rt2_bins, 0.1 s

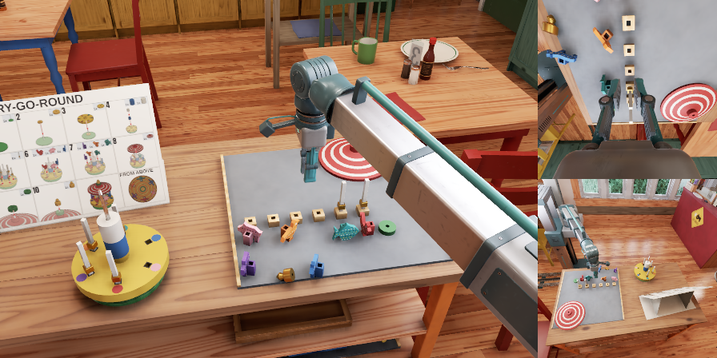R 305 -713 1011, 1 0 -100, -1 -100 0, 21. Base. Camera 526 73 1649, -13 -77 -63, -98 18 -1

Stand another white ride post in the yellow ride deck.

0 114 128 126 128 128 128 199 128 128 128
